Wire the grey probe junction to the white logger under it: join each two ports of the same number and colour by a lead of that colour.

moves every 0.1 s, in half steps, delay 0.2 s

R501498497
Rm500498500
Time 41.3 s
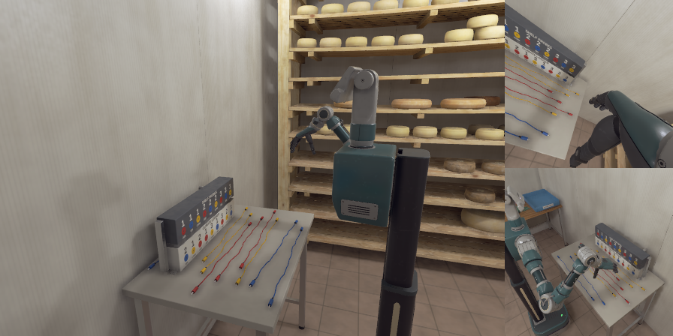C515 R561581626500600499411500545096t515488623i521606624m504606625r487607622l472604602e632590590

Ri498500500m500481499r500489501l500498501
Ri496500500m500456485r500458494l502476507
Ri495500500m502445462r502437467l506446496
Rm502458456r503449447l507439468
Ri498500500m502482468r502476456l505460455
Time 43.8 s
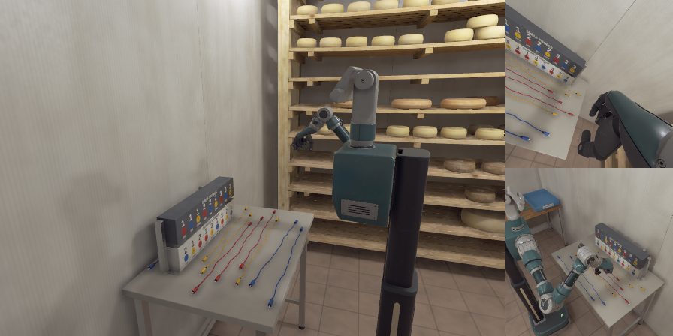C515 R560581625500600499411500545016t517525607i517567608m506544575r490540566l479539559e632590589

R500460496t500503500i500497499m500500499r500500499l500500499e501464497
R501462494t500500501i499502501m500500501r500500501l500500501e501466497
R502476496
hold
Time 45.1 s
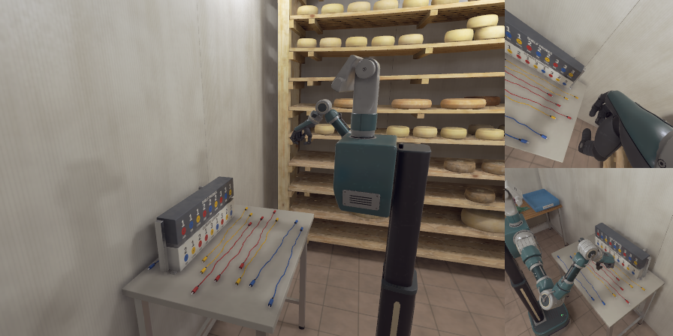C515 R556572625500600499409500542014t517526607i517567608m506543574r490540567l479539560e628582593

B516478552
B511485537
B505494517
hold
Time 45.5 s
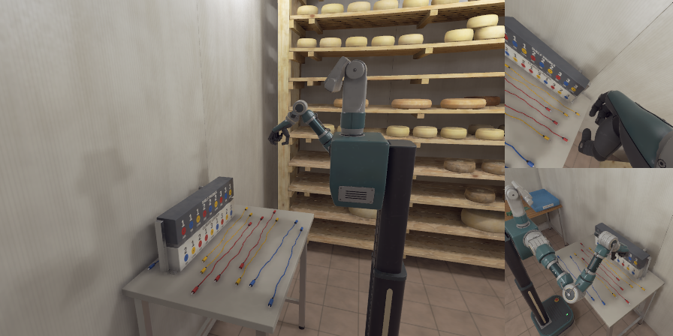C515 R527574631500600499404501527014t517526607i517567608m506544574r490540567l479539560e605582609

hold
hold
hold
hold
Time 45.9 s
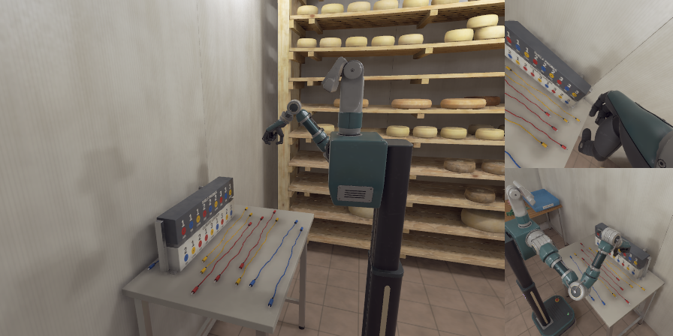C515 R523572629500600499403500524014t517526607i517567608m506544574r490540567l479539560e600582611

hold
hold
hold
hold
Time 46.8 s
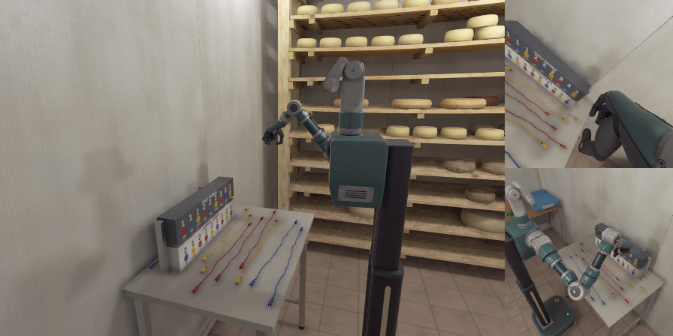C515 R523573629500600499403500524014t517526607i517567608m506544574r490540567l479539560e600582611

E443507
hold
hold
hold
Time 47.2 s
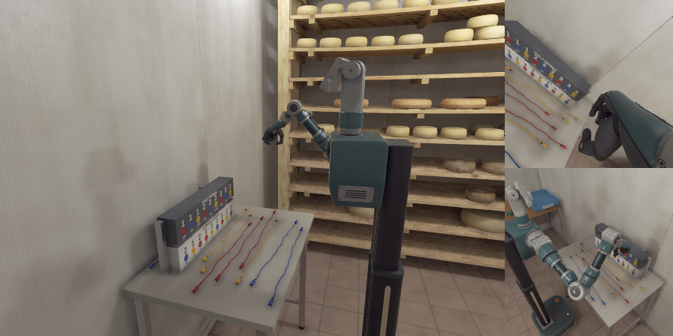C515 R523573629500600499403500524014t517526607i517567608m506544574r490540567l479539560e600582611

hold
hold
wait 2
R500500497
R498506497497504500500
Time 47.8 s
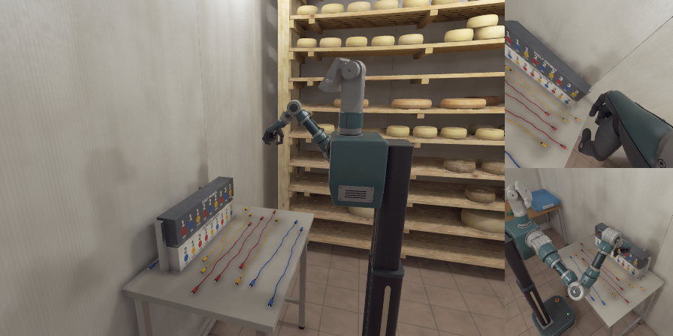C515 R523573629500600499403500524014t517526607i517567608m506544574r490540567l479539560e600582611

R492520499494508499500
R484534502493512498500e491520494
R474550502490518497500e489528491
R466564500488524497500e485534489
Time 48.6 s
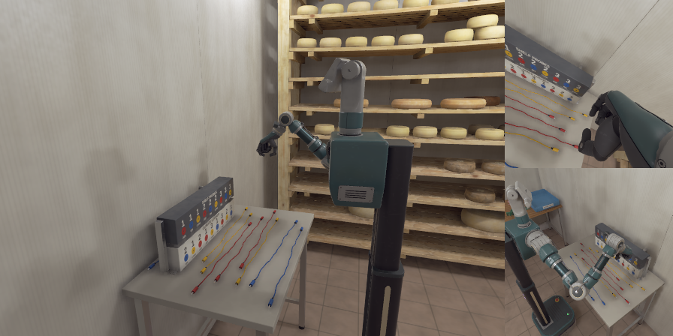C515 R513591629502599486410508543014t517526607i517567608m506544574r490540567l479539560e597589609

R432618461488532497500e467554472
R427622447490532497500e464556467
R420622432492530499500e458554463
R417618417494526502500e456552460
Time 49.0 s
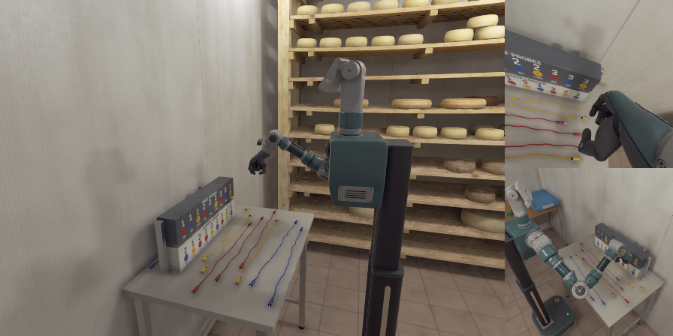C515 R499615623502597476423517561014t517526607i517567608m506544574r490540567l479539560e591599604

R416612403496522505500e453548460
R417602390498520507500e452544458
R419590379500516510500e451540457
R422576369501510512500e450536455
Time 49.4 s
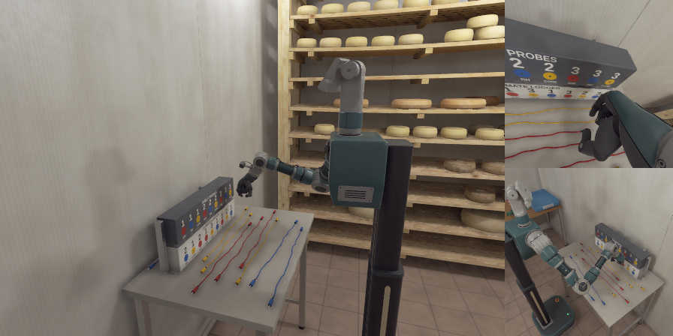C515 R481639604496596472435519573014t517526607i517567608m506544574r490540567l479539560e581610596

R429562361501506514500e451532454
R435548360500502517500e454526457
R443536361500498520500e458522459
R449526366498496521500e460518462
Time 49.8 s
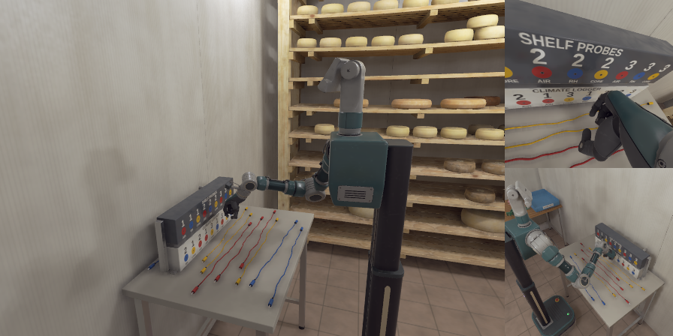C515 R466653580487595472438514577014t517526607i517567608m506544574r490540567l479539560e570618587

R460516373497496520500e464514464
R468510385497494517500e468510469
R477504400497494517500e473506473
R483502419498494514500e479504478
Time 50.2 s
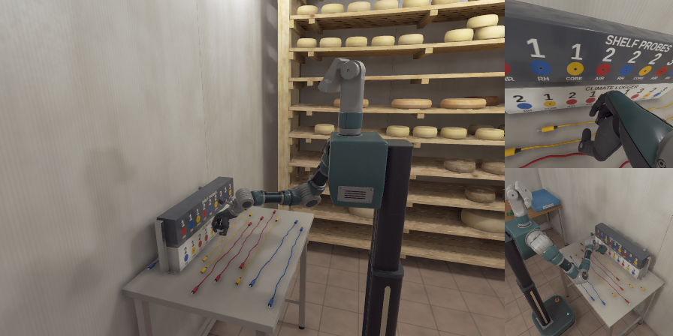C515 R454659549473592471435505576014t517526607i517567608m506544574r490540567l479539560e561622578

R490500438497494510500e484502485
R495500459498496507500e490502490
R497498480
hold
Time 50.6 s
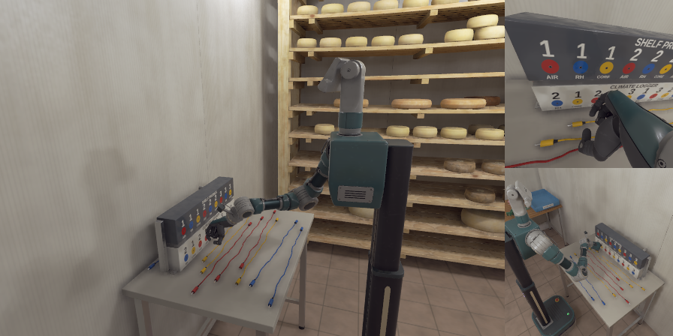C515 R450659533467589468431501573014t517526607i517567608m506544574r490540567l479539560e556623573

hold
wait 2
R499504498
R496512498
R492522499
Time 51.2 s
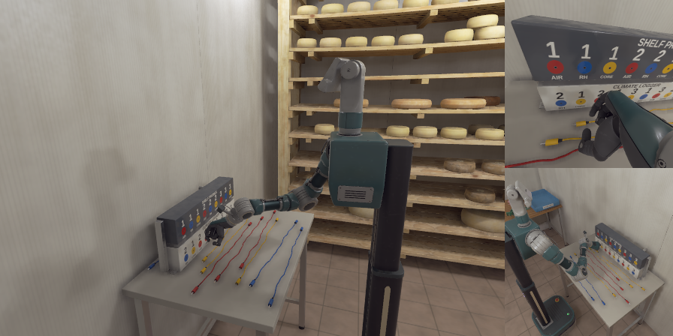C515 R450659532466588467431500573014t517526607i517567608m506544574r490540567l479539560e556623572

R487532499
R486540501
R483542500
R483540500
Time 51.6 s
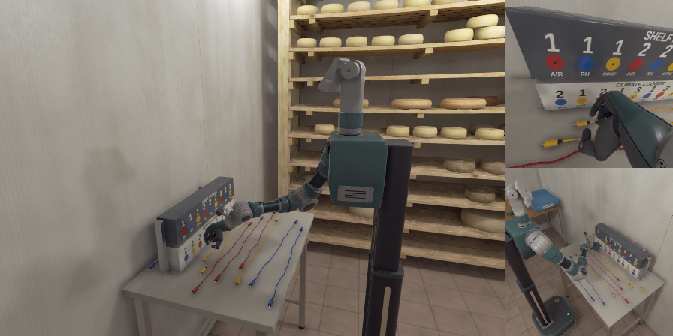C515 R448662532466588467431500573014t517526607i517567608m506544574r490540567l479539560e555624571

R484534499501500502500
R489524498
R494516499e492498499
hold
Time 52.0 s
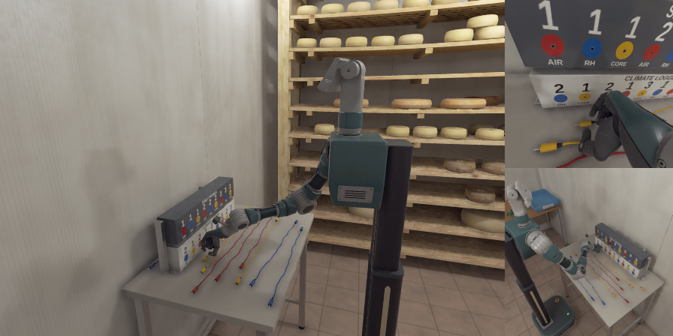C515 R444672532466588467431500572014t517526607i517567608m506544574r490540567l479539560e553625567

R500502500
hold
hold
hold
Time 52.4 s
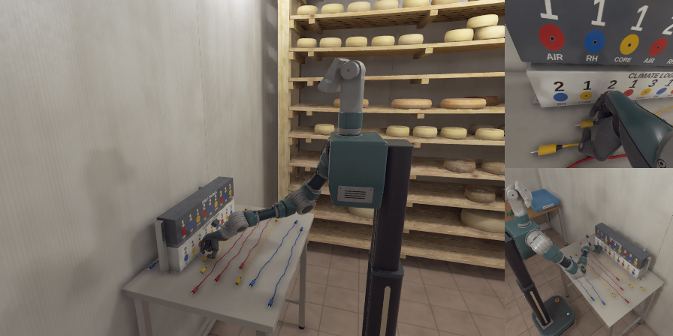C515 R443674533466588468431500572014t517526607i517567608m506544574r490540567l479539560e553625567

R500504500
R494514505500502500500
R490524507500504500500
R489530508502504499500
R494530505
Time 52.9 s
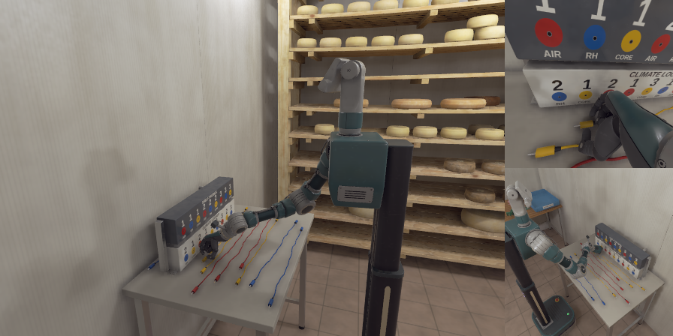C515 R442677533466588468432500573014t517526607i517567608m506544574r490540567l479539560e552625566

R497526502500502500500
R502522499
R503518500
R503514500t500505501i500496501
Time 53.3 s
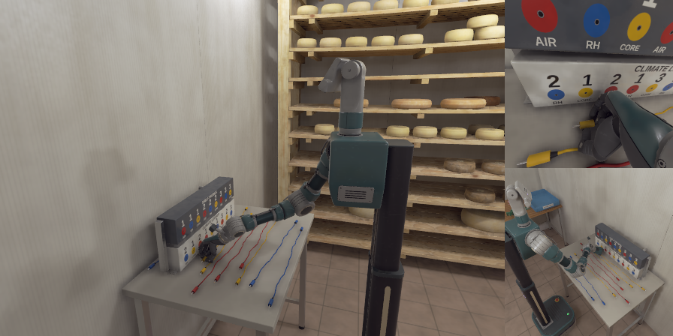C515 R440681535465588468433500574014t518527606i517567607m506544574r490540566l479539560e551625564

R503508500
R503506498i500495500
R503504498i500495500
Ri501495500
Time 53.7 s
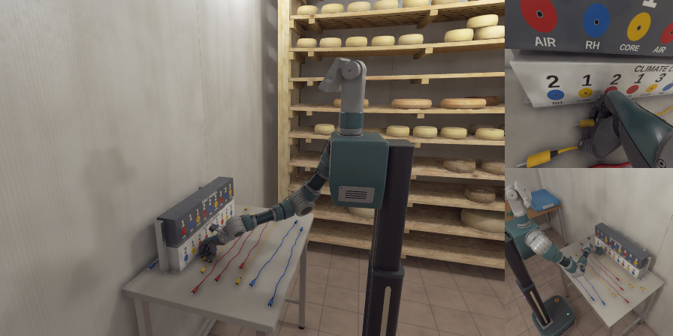C515 R440681535465588468433500574009t519529607i518564608m506543574r490540566l478539560e550625564

R503502498t499502500i501495500
Rt499503500i500498500
Rt499501499i500498499r500500499
R503500500t500504498i501495498m500500498r500500497l500500498
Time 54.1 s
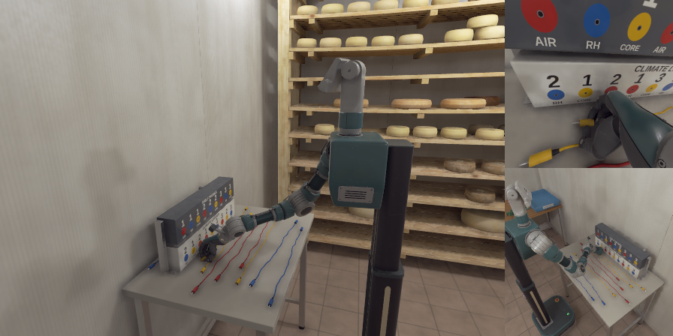C515 R440681534466588469433500574005t518531607i519559608m506543574r490540567l479539560e551626564

Rt500507496i501492496m500500497l501500497
Rt500508497m500500497r500500497
Rt500505498i501495498m500500497r500500497l501501497
Rt499503499i500497500m500500497r500500497
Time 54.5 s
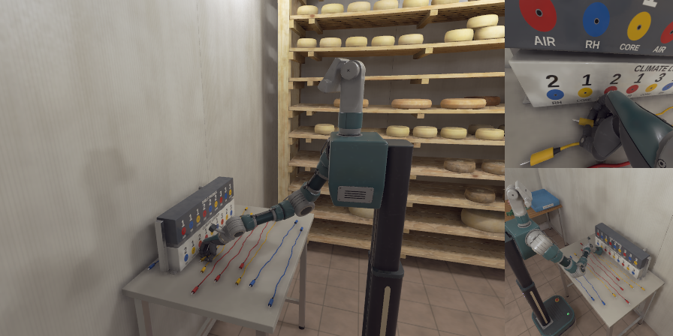C515 R440681535466589469433500574002t518533606i519557607m506543572r490540564l479539558e551626564

Rm500500497r500500497l500500498
Rm500500497r500500497l500500498
Rt500504498i501496498m500500497r500501498
R504500495
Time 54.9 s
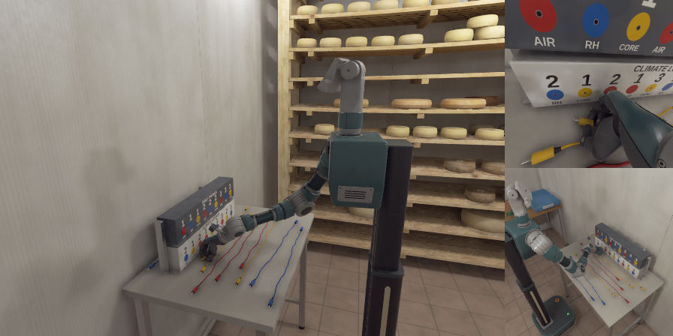C515 R440681535465588469433500574002t518534606i518557608m506544568r490540560l479540555e551626564

R504496492m500501498l500501499
R503492483500496500500r500501499
R498488470500492500500
R491488454500486500500
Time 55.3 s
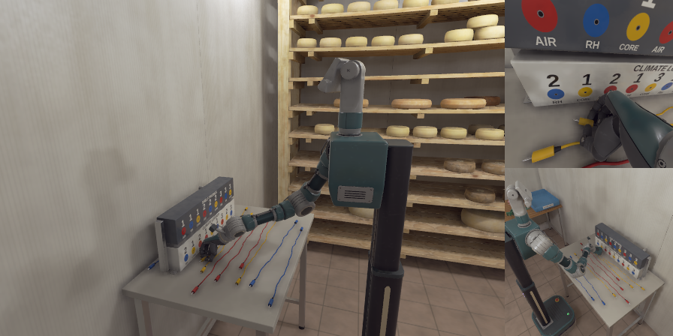C515 R441681534466589469433500574002t518534606i519557608m506544566r490541559l479540553e551626564

R482490439500478500500
R475494429501470502500
R469496424500466500500e455480483
R468500422500466500500e449476481
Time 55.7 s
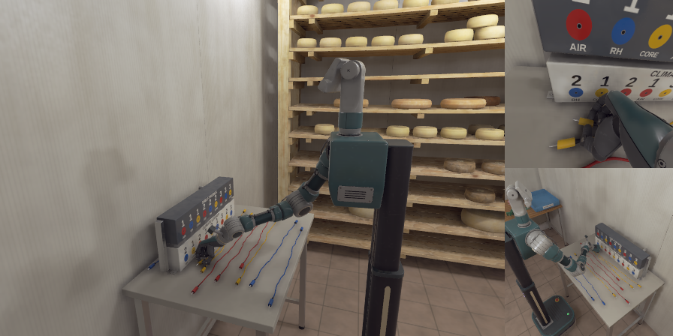C515 R438678524470588464424500565002t518534606i519557608m506545565r490541558l478541553e548625562

R468500422500466500500i501495498r499501499
R470500425500468500500t500505498i501494498m500500499l500501499
R471500430500472500500t500506497i501494497r500501498
R478504439500478500500t500507497i501493497m500500498l500501499
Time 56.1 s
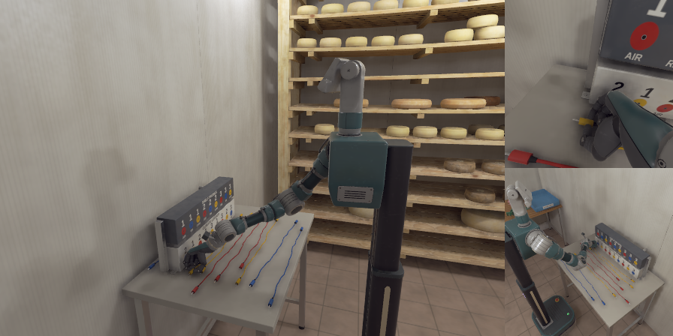C515 R432679507480589458410500544002t518534606i519557608m506545565r490542558l478541553e538621557

R484506455500486500500t500508496i501492496r500501499l500500499
R490508470500492500500i501493497
R494506482t500505498i500496498
R499504488t500504498m500500501
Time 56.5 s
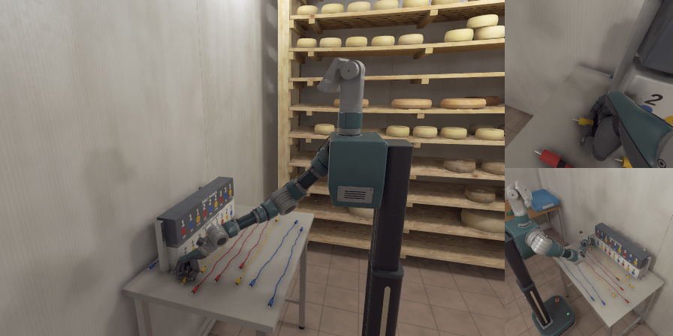C515 R428680496486589456405500531002t518534607i519556608m506545563r490543556l478542551e530617549

Ri501497498r500500501l501500501
Rm500500502
Rr500499501l501499501
hold
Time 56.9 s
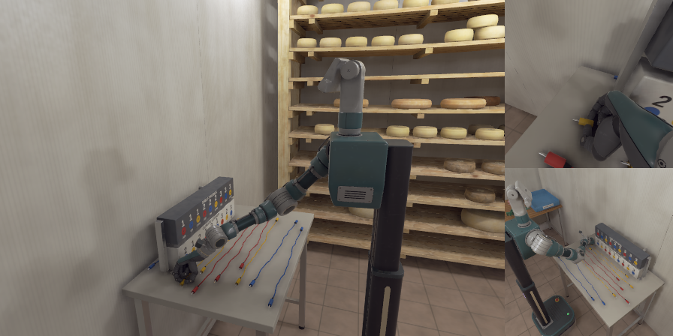C515 R427681494486589456405500530002t518534607i519557608m506544564r490543557l478542552e529617547

Rt500502499i500498499
Rt500500501i499500500m500500499r500501500l500501500
Rt500499500i500501500
Rt500498500i500501500
Rt500497500i500502500
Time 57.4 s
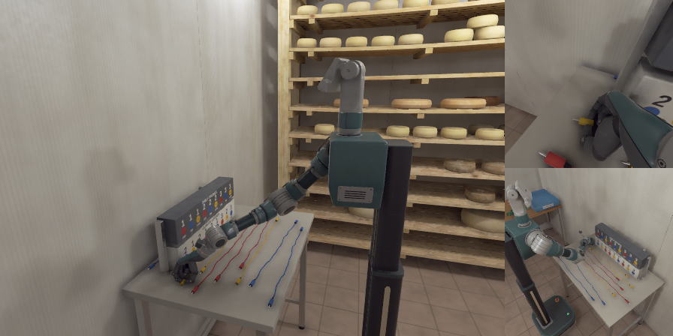C515 R427681494486589456405500530002t518534606i519557608m506545565r490542558l479541552e529617547

Rt500496500i500503500
Ri500503500
Rt500497500i500503500
R502494499t499494501i499508500m500499503r500499502l500499501
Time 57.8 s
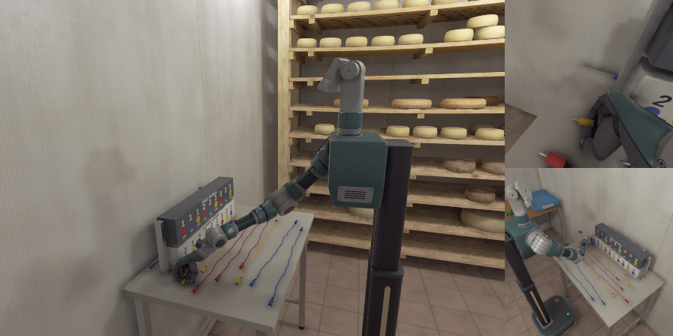C515 R427681494486589456405500530006t518531606i519559607m506545564r490543558l478542552e529617547

R502486499t498494500i498509500m500500506r500500503
R502474499t499497500i499505500m500500506r500498505l501498503
R503460500t500502500m500500506r500499504l500499503e498492521
R509454509503500500500i500498500m500499505e502490533
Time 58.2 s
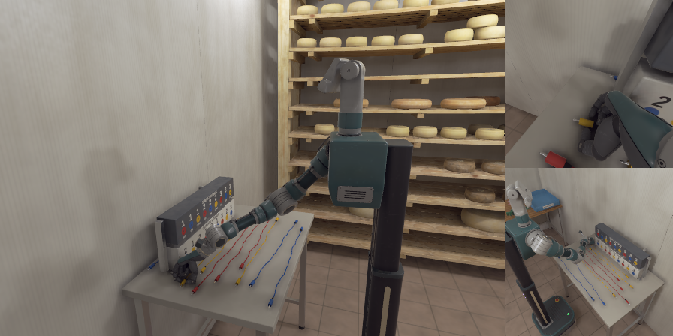C515 R427680494486589456405500530016t517525607i518567607m506544567r490542559l478541553e529617547

R520458525507498500500r500500502l500500502
R537470547514494499500m500500502r500500502
R551482569519492499500l500500502
R560492582523490498500l500500502
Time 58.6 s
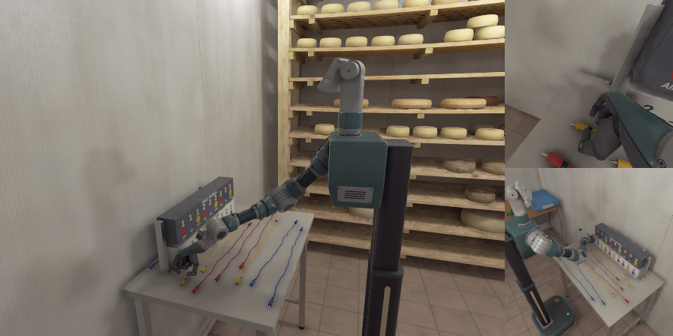C515 R429671497486590458405499530014t517527607i517567607m506543574r490541563l478540556e530616554

R564496587526490498500r500499501
R564496587526490498500e543482580
R564496587525490497500r500499501e545476579
R562494588525490497500l501499501e546474573
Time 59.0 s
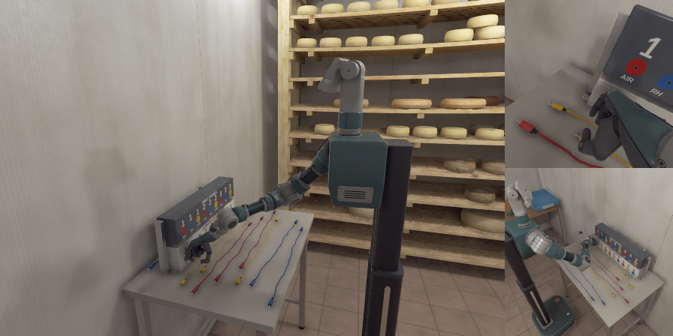C515 R440669514489595472403495524013t517527607i517567607m506543574r490541565l478540559e539615570

R564496587526490498500e550472568
R564496587526490498500e553470565
R562496588526490498500e553466563
R562496588526490498500e555464559
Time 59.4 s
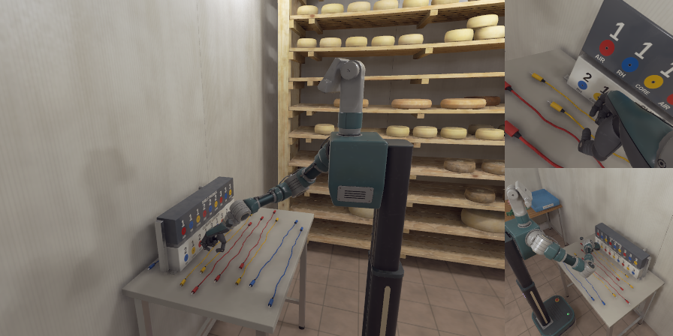C515 R453669534491599489402493516013t517527607i517567607m506543574r490540566l479539560e549610586

R565496589525492497500e557462555
R562496588523492498500e558460549
R559496588524490500500e556456546
R549496591526490498500
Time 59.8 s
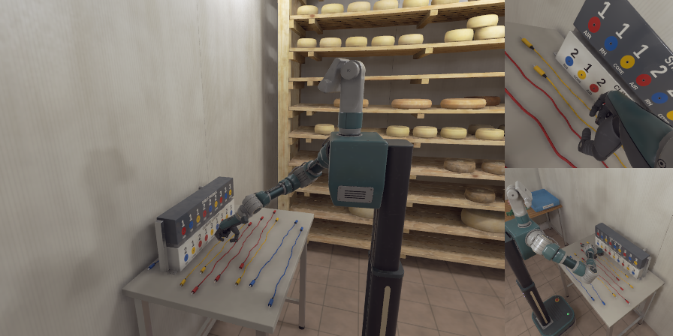C515 R466668554492599507401491508013t517527607i517567607m506543574r490540566l479539560e561603598

R535496596526492498500
R517496601526492498500
R503496606526490498500
R495494608526490498500
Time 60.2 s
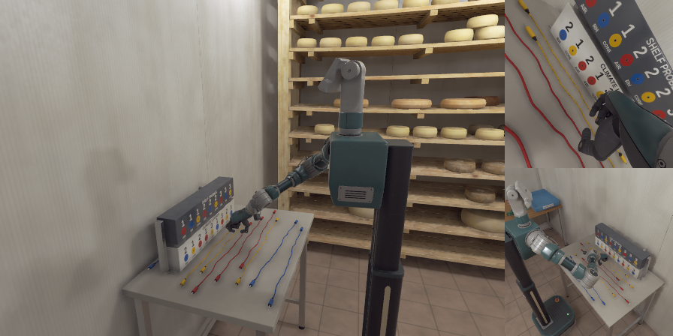C515 R476667575491597524400491500013t517527607i517567607m506543574r490540566l479539560e571594606

R493494606526492498500
R493496606524492500500e504474512
R493496606524490500500
R495500602526490498500
